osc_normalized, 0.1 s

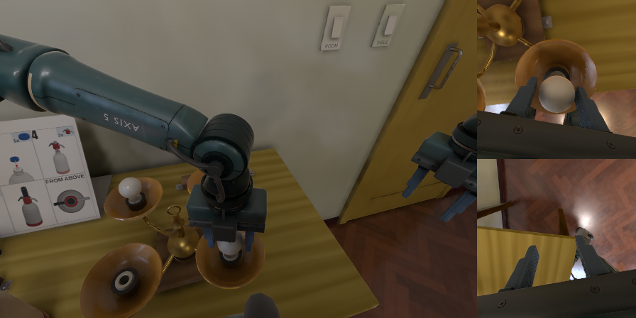R 401 -321 215, 1 0 -100, -76 -64 -1, 54. L 313 40 174, 0 0 -100, -1 -100 0, 54. Base. Camera 114 7 527, 77 7 -63, 9 -100 0

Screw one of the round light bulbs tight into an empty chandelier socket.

[0.000, 0.000, 0.000, 0.000, 0.000, 0.000, 0.02, 0.000, -0.001, 0.000, 0.010, -0.001, 0.353, 0.02, 0.000, 0.000, 0.000]
